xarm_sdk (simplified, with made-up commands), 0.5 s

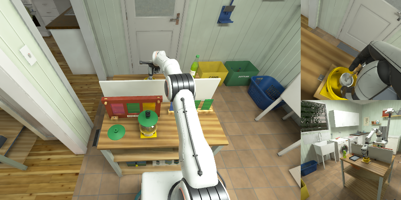R 920 123 117, 0 13 -99, 100 0 0, 30, tips 21 31 176, 22 102 178, 9 61 105, -14 58 91, -30 55 83. Base. Camera 22 154 827, 67 -3 -74, -4 -100 0
arm.set_servo_cartesian([919.5, 123.2, 117.2, 180.0, -7.6, 89.9])
arm.set_gripper_position(187)
arm.move_thumb(21.2, 30.6, 176.3)
arm.move_index(21.7, 102.5, 177.9)
arm.move_middle(9.1, 61.3, 105.2)
arm.move_ring(-14.1, 58.0, 91.2)
arm.move_little(-29.9, 54.8, 83.3)
base.move(0.0, 0.0, 0.0)

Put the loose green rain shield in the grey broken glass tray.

arm.set_servo_cartesian([919.0, 124.1, 226.9, 180.2, -7.6, 89.6])
arm.set_gripper_position(183)
arm.move_thumb(21.3, 31.5, 176.3)
arm.move_index(21.7, 101.3, 177.9)
arm.move_middle(9.1, 61.4, 105.9)
arm.move_ring(-14.1, 57.5, 93.3)
arm.move_little(-30.1, 55.3, 84.4)
